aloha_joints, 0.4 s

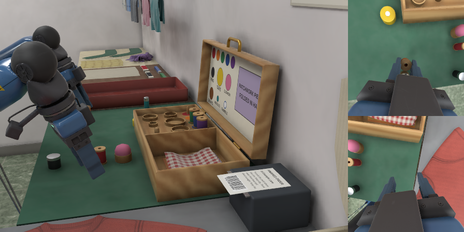R joints 29 -5 124 16 -105 -43, 413 -333 853, 32 12 -94, 34 -94 0, 60. L joints -23 -15 131 -3 -92 7, 393 96 848, 39 -11 -91, -26 -96 0, 28. Torso joints 642. Base. Camera 453 -1056 1177, 17 94 -31, 98 -19 -3
[-0.402, -0.258, 2.281, -0.054, -1.607, 0.120, 0.30, 0.502, -0.096, 2.172, 0.271, -1.830, -0.748, 0.64, 0.642, 0.000, 0.000, 0.000]

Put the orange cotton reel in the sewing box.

[-0.322, -0.001, 2.180, 0.048, -1.759, -0.093, 0.00, 0.502, -0.096, 2.173, 0.271, -1.831, -0.747, 0.64, 0.642, 0.000, 0.000, 0.000]
